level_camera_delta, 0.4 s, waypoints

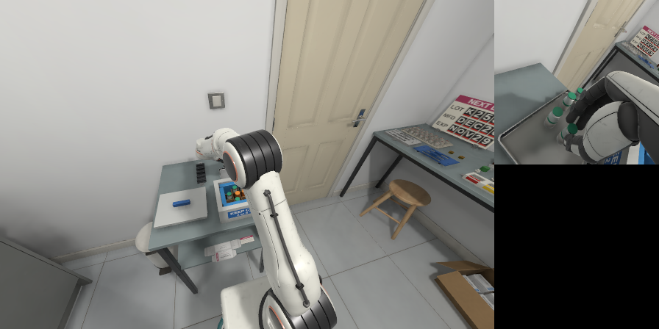R -70 645 704, 2 99 15, 82 -10 57, 18, tips 21 47 176, 34 86 178, 9 85 178, -14 57 94, -31 55 85. Base. Camera 709, 0 65 76, 100 0 0

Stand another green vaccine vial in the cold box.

R500502500500500500496t500501500i500497500m500493500r500500499l500500500 B500500500
